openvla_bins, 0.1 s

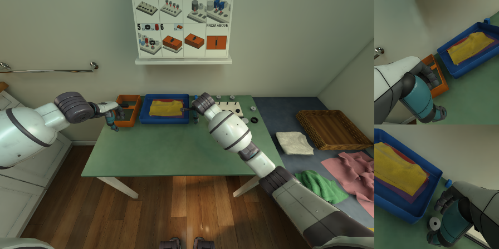R 55 -48 865, 0 62 79, 0 -79 62, 56, tips 21 20 153, 30 96 155, 6 96 154. L -358 -11 700, 0 62 79, 0 79 -62, 56, tips 22 -19 154, 30 -96 155, 6 -96 155. Base. Head 0 52. Camera 693, 0 -61 -79

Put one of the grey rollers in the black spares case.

128 129 130 128 128 128 120 128 128 128 128 128 128 128 128 128 128 128 128 128 128 128 121 128 128 128 128 128 128 128 128 128 128 128 128 128 128
